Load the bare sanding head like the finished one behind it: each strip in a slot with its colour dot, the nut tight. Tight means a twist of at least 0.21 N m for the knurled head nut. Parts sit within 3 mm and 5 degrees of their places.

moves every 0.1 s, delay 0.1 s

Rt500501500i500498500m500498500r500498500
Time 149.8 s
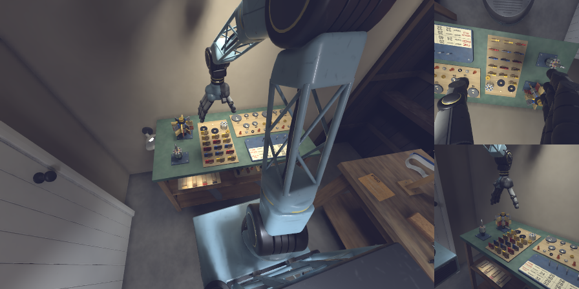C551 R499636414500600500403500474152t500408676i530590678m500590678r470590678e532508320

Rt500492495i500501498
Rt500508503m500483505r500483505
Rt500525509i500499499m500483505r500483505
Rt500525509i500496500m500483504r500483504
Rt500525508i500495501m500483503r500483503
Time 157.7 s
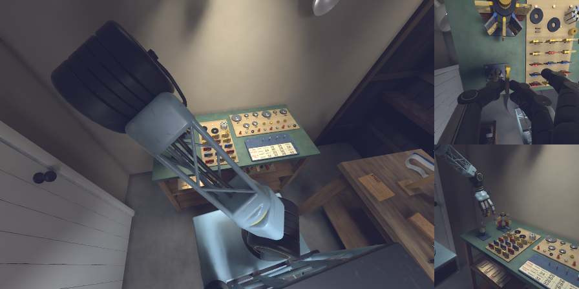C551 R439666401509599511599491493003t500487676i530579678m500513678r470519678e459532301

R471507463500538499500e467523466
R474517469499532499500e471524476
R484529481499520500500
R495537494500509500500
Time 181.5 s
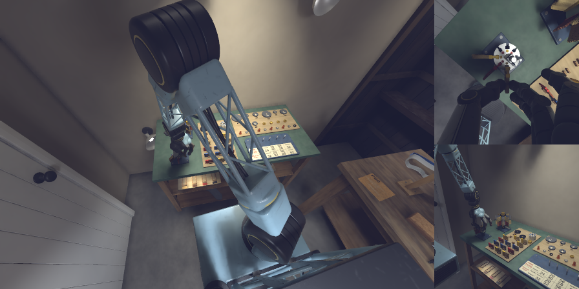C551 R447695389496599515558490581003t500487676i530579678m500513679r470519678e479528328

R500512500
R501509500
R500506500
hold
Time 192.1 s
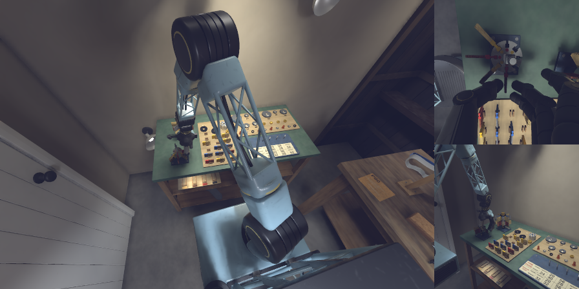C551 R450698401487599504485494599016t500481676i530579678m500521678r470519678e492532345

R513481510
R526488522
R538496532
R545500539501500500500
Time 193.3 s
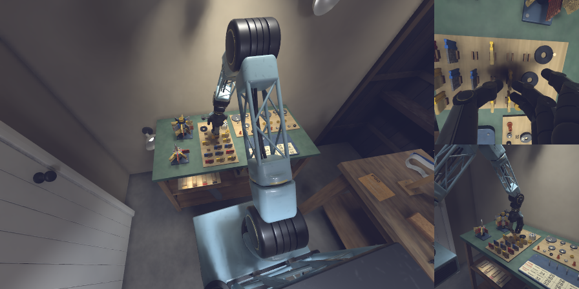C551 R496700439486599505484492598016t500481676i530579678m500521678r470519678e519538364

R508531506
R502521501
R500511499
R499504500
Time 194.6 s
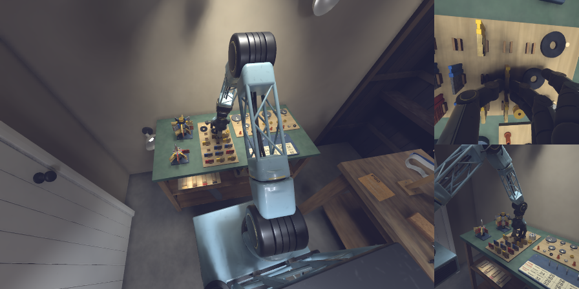C551 R499712442487599506484491598004t500485677i530579678m500513678r470519678e522548373

Rt500509498m500489497
Rt500510497m500487495
Rt500510495m500485493
Rt500511494
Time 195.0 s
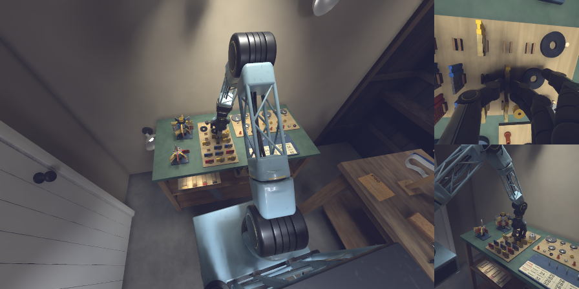C551 R499712442487599506484491598003t500487677i530579678m500513679r470519678e522548373

hold
hold
R500495500
R500488499
R498472498500499500500
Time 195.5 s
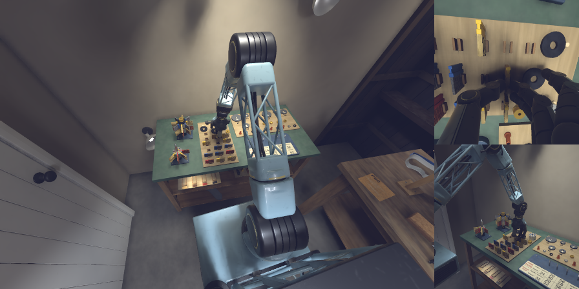C551 R499711442487599506484492598002t500487676i530579678m500513678r470519678e522547372

R492458495500497500500
R479449488500491500500
R466449480500486500500
R455460473500481500500
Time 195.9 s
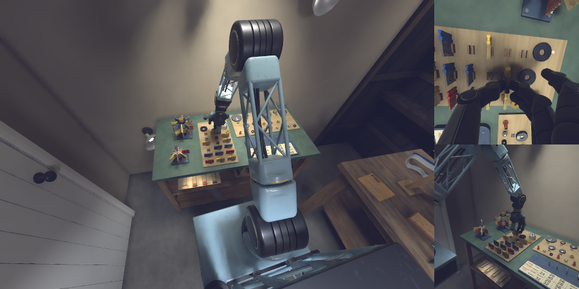C551 R493693438486599506476491597002t500487676i530579678m500513678r470519678e521535360

R448473469500479500500
R446487468499478500500
R445496468499477500500
R446500469500477500500
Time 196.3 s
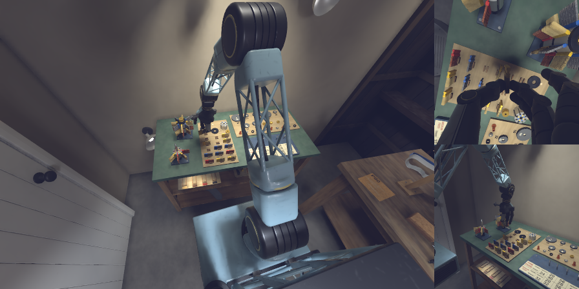C551 R475683427485599502452491587002t500487676i530579678m500513678r470519678e516530354

R447502469500478500500
R450507470499480500500
R457513475499483501500
R472513483500488501500
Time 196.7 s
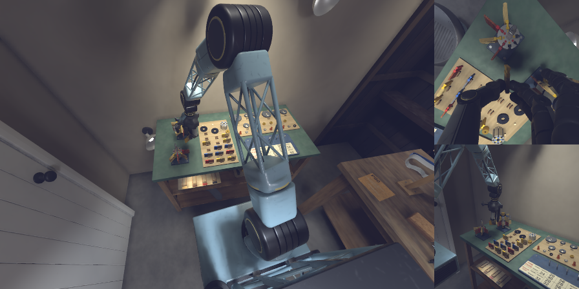C551 R452684414486599497426491567002t500487676i530579678m500513678r470519678e508531353

R486509491500494501500
R495504496
R499503499
R500501500500500500500
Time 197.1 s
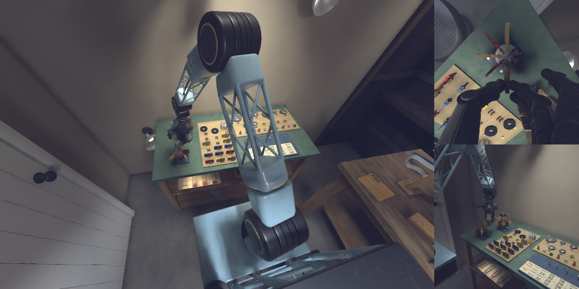C551 R444689409486599495419491558002t500487676i530579678m500513678r470519678e504534354

R500500500
hold
hold
R501501500501500502500
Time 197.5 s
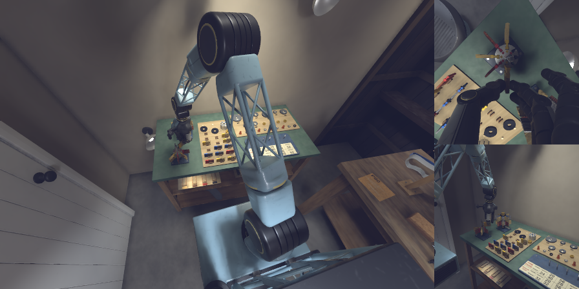C551 R444689409486599495419491558002t500487676i530579678m500513678r470519678e504534354

R500501500502500503500
R500501500502500503500
R500501500
R500502501
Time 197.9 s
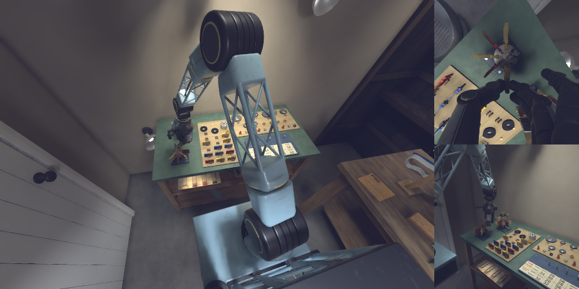C551 R444690409482598498420487558002t500487676i530579678m500513678r470519678e506533355

R500503500
R500504500
R500504500
R501503500
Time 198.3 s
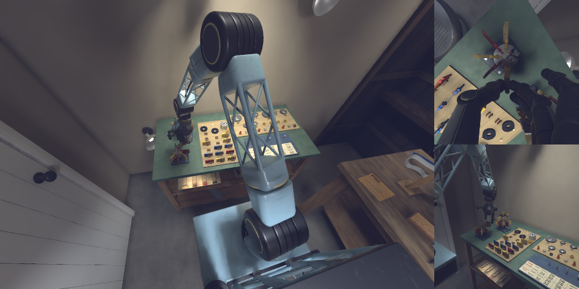C551 R444691409482598497420487558002t500487676i530579678m500513678r470519678e506534355

hold
R500500500
hold
hold
hold
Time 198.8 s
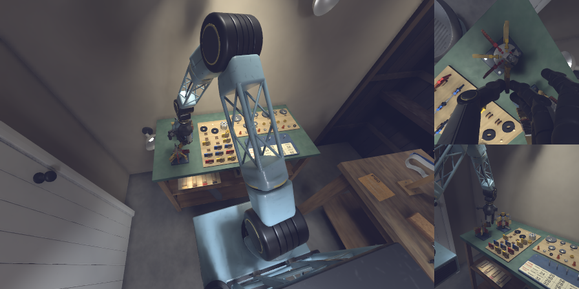C551 R444692409482598497420487558002t500487676i530579678m500513678r470519678e506535356

R500504500
R500508500
R500512500
R500514500
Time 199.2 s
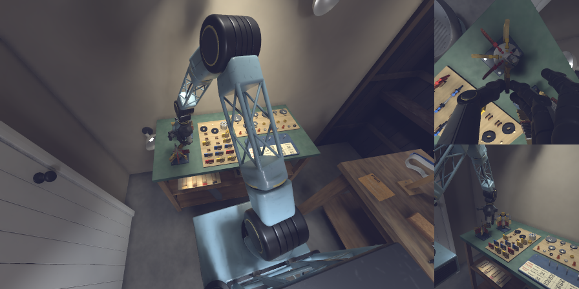C551 R444694410482598497420487558002t500487676i530579678m500513678r470519678e505536357

R500514499
R500513499
R500509500
R500505500
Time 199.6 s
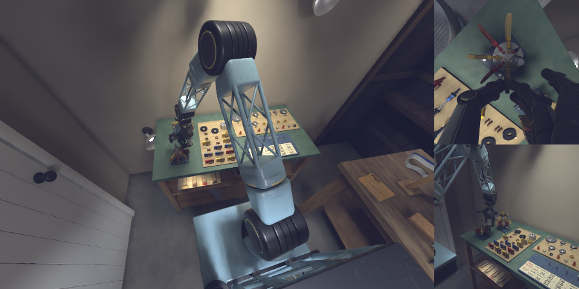C551 R444699409482598497420487558002t500487676i530579678m500513678r470519678e504539359

R500502500
hold
hold
Rt500492500m500507500
Rt500487499m500507499
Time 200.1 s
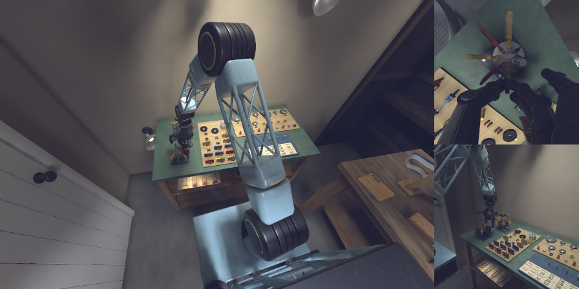C551 R444700409482598497420487558003t500487676i530579678m500513678r470519678e503540360

hold
Rm500507500
Rt500501500m500503500
Rt500505501m500501500
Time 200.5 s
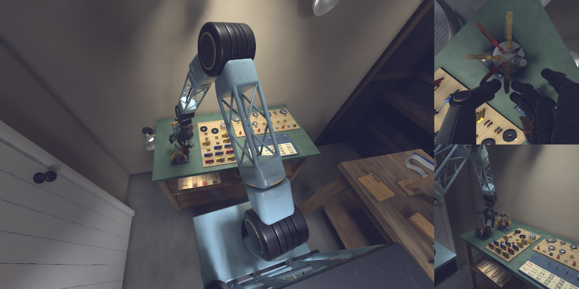C551 R444700409482598497420487558022t500475675i530579678m500521678r470519678e504540360

Rm500499500
hold
hold
Rt500501500
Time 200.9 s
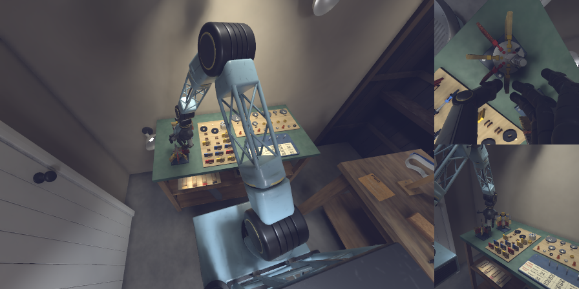C551 R444700409482598497420487558017t500481676i530579678m500521678r470519678e504540360

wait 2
R501495500
R503488499500501500500
R510478495500505499500
R520472490500510499500
R534477483500517499500
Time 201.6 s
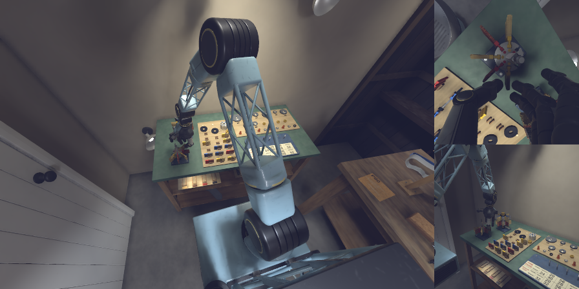C551 R446696408483598498421487560016t500481676i530579678m500521678r470519678e505536357

R547488479499523499500
R553498476498526499500
R554504475498527499500
R554514474498527499500
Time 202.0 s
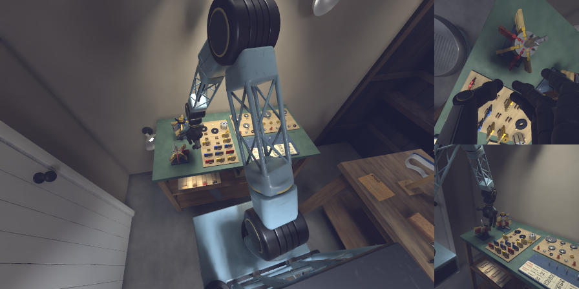C551 R466690399484599503447489584016t500481676i530579678m500521678r470519678e513523344

R552523475498526499500
R544533480499521499500
R533537485499516499500
R519536491499509499500
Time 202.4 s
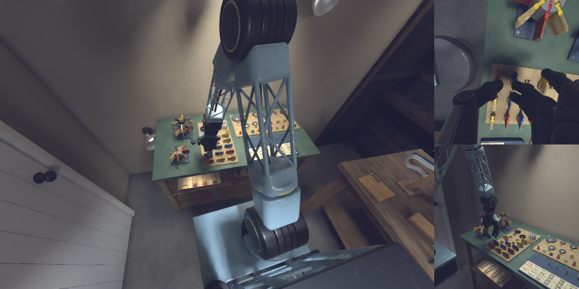C551 R484698391486599506476490597016t500481676i530579678m500521678r470519678e517524346

R508530496499504500500
R501519499500501500500
R500509500
R499503500
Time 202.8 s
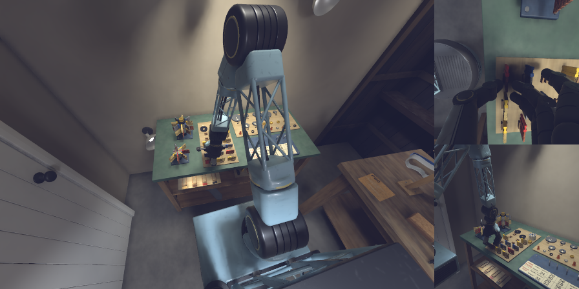C551 R489711388487599507485491598016t500481676i530579678m500521678r470519678e518532357

hold
hold
hold
Rt500506500m500492500
hold
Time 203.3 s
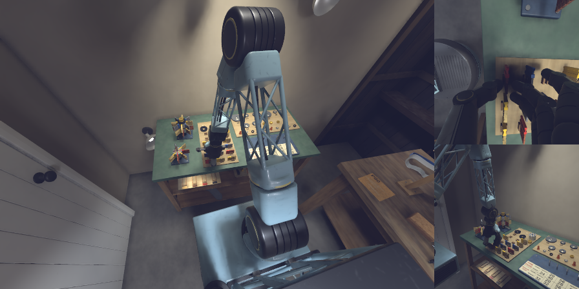C551 R489712388487599507485491598016t500481676i530579678m500521678r470519678e518532357

Rm500491499
Rt500503500m500492499
hold
Rt500502500m500494499
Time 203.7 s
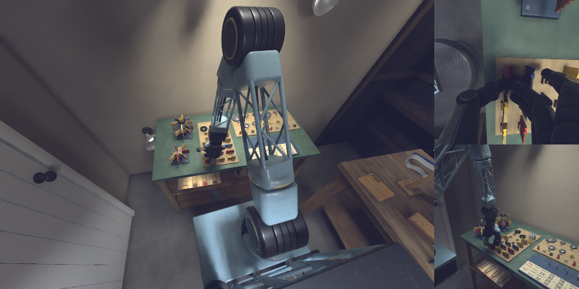C551 R489712388487599507485491598003t500486676i530579678m500512677r470519678e518532357

Rt500503499m500492497
Rt500505499m500490496
Rt500506498m500488495
Rt500508498m500488495
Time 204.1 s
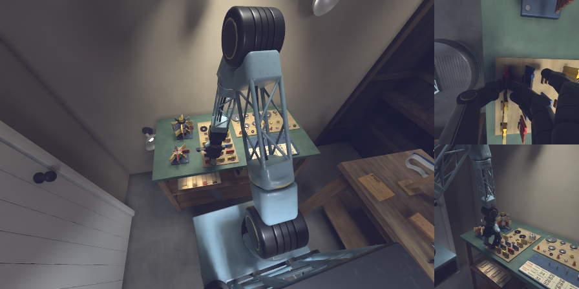C551 R489712388487599507485491598001t500486676i530579678m500510677r470519678e518532357

Rt500509497m500487494
hold
R500499500
R500494500
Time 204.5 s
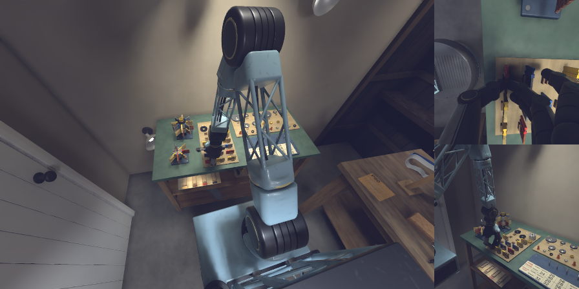C551 R489712388487599507485491598000t500487676i530579678m500509677r470519678e518532357

R500486500
R498469504500497500500
R495455512500493500500
R487450526500484500500
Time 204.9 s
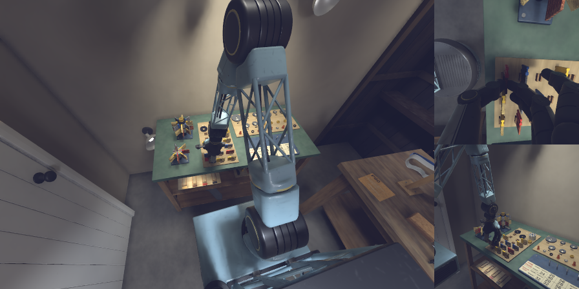C551 R489703389486599507482491598000t500487676i530579678m500509677r470519678e518527351

R479457537500475500500e501489485
R471473543500468499500e499504505
R466489541500465499500e498516522
R463498536500464500500e496522529
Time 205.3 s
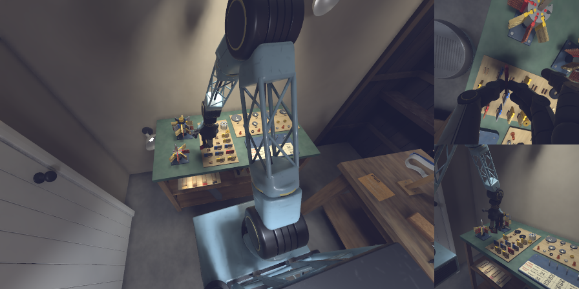C551 R479687404486599501447491584000t500487676i530579678m500509677r470519678e519522345

R460500530500465501500
R456500520500465501500
R453500513501465501500
R450500506501465500500
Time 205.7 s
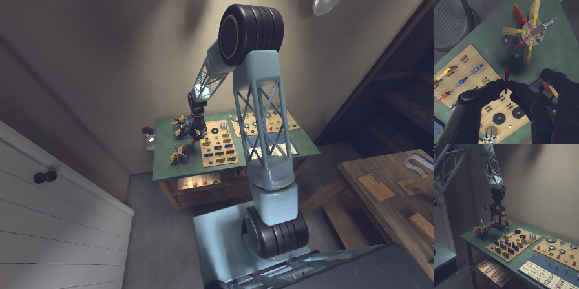C551 R462687415487599493412491546000t500487676i530579678m500509677r470519678e516532356

R448500500501465500500
R447500493500467501500
R452501489500471501500
R467503490500480500500
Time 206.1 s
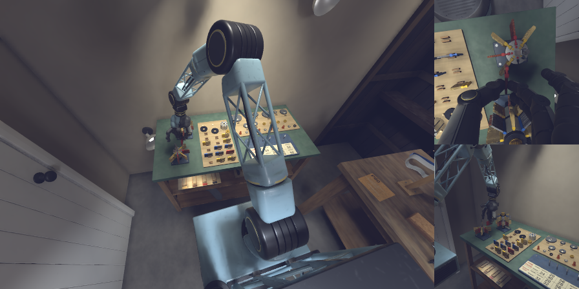C551 R438688414492599487401491493000t500487676i530579678m500509677r470519678e507542363

R481504493500490500500
R493503497500496501500
R499502499
hold
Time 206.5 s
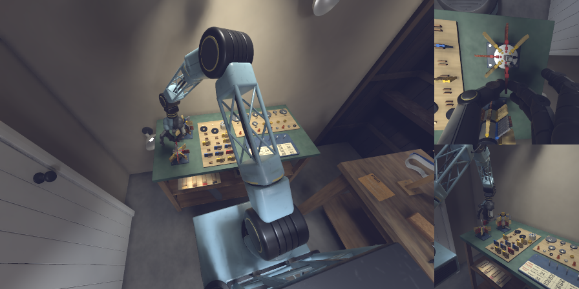C551 R433689412493599486402491483000t500487676i530579678m500509677r470519678e504544365

R500500500
hold
hold
R499502500500500497500
R498503501500500495500
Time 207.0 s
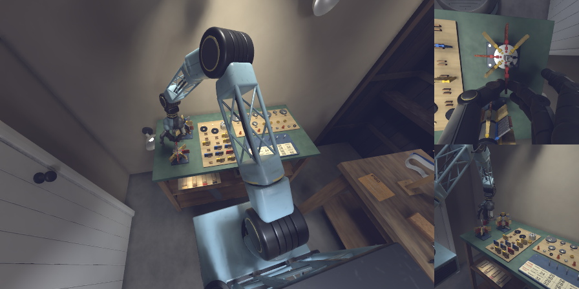C551 R433689412493599486402491484000t500487676i530579678m500509677r470519678e503545365

R497504500500500495500
R499503500
R501503500
R501503500
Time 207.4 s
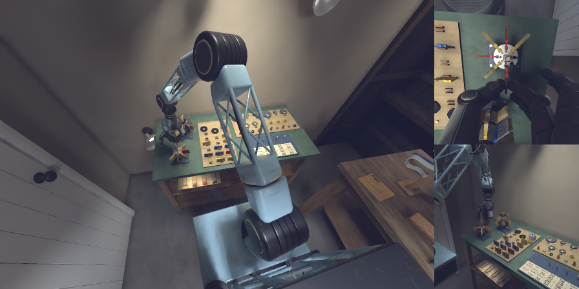C551 R432691412498599486401496484000t500487676i530579678m500509677r470519678e500546365

R500503500
hold
R500500500
hold
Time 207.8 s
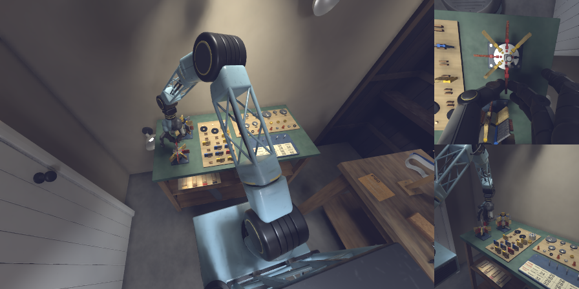C551 R432692412498599486401496484000t500487676i530579678m500509677r470519678e499547365

hold
R500504500
R500508500
R500513500
R500515500
R500515500
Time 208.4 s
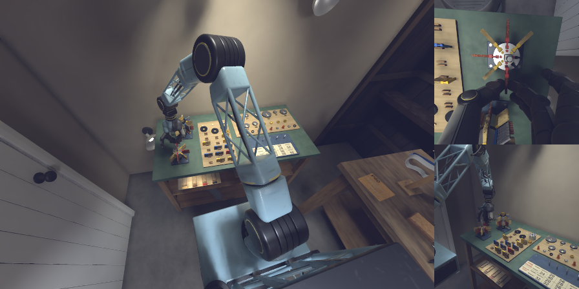C551 R432696412498599486401496484000t500487676i530579678m500509677r470519678e498549367

R500512500
R500508500501500500500
R500506500
hold
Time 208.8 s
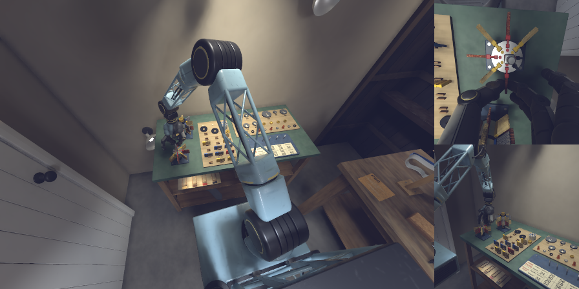C551 R432700412498599487401496484000t500487676i530579678m500509677r470519678e497551368

R501501500
Rt500501499m500498499
hold
Rt500493499m500507499
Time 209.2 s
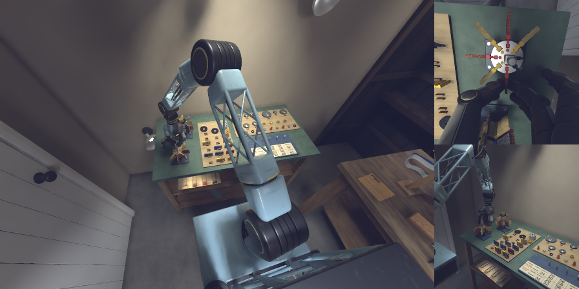C551 R432701412498599487401496484001t500486676i530579678m500510678r470519678e497551368

Rt500489499
Rt500488498m500507499
Rt500495500m500508500
Rt500502500m500505501
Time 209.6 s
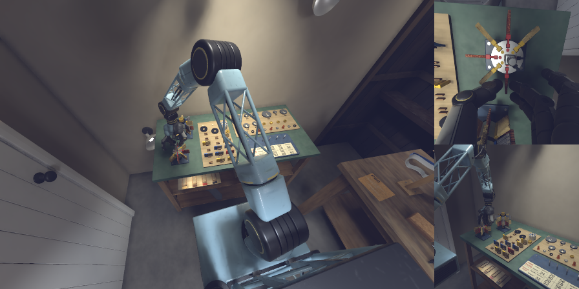C551 R432701412498599487401496484017t500477675i530579678m500517676r470519678e497551368

Rt500505501
hold
Rm500500501
hold
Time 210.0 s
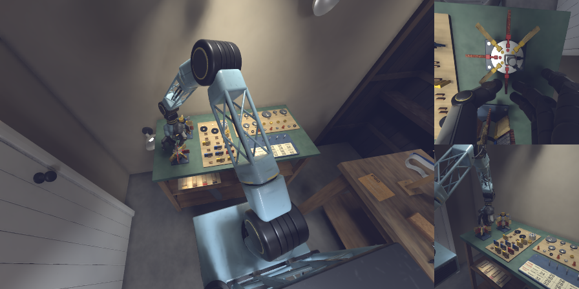C551 R432701412498599487401496484017t500480676i530579678m500521677r470519678e497551368

Rt500501500
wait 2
R500493500
R502484500500502500500
R511474498500508501500
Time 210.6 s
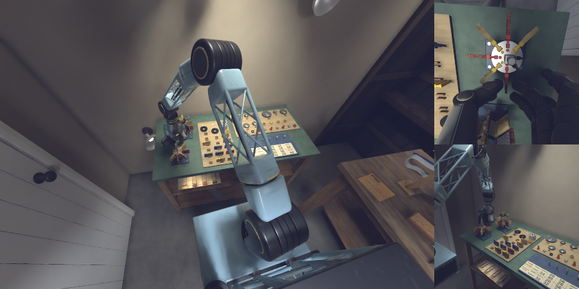C551 R433698412498599487401496485016t500481676i530579678m500521678r470519678e498549367

R522470496500516501500
R539478495500530501500
R553491497499543501500
R560499503499550502500
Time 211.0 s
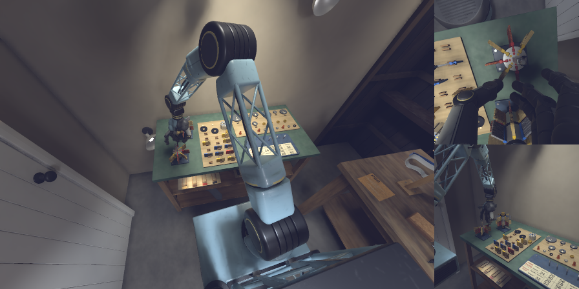C551 R444689411493599489401495516016t500481676i530579678m500521678r470519678e504540361

R561501510500551502500
R558507517501551501500
R554516523501551500500
R547529528501546500500
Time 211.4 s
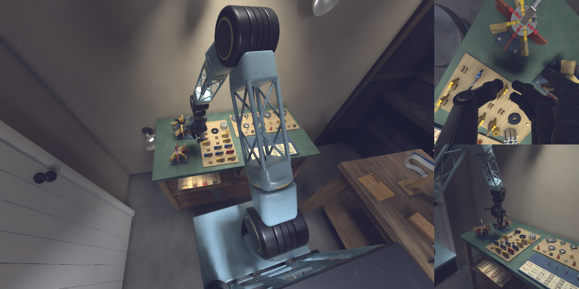C551 R471692417485599500447493585016t500481676i530579678m500521678r470519678e514532356

R538539528501538500500
R524542520501524500500
R510537510501511500500
R502525503501503500500
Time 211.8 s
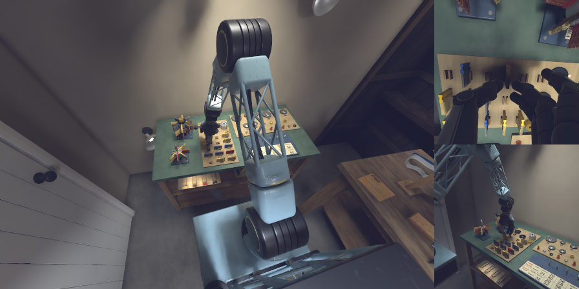C551 R483708426486599506484492598016t500481676i530579678m500521678r470519678e514541365

R500513501
R500505500
hold
hold
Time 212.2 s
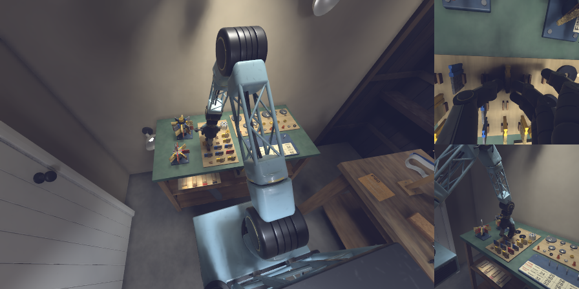C551 R483712426486599506484491598016t500481676i530579678m500521678r470519678e514543367

hold
Rt500506500m500491499
hold
Rm500491499
Rt500503500m500492499
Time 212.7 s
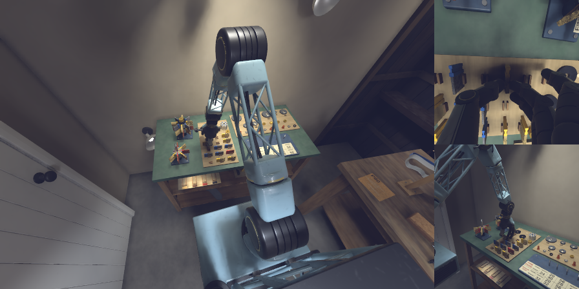C551 R483712426486599506484491598006t500485676i530579678m500515678r470519678e513543367

Rt500504499m500491498
Rt500506499m500490498
Rt500508498m500489497
Rt500509497m500488496
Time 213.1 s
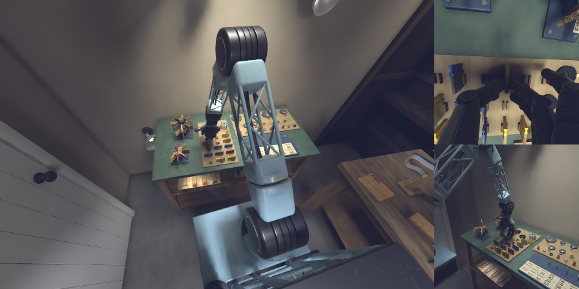C551 R483712426486599507484491598004t500486677i530579678m500513679r470519678e513543367

Rt500510496m500486494
Rt500511495
hold
hold
R500495500
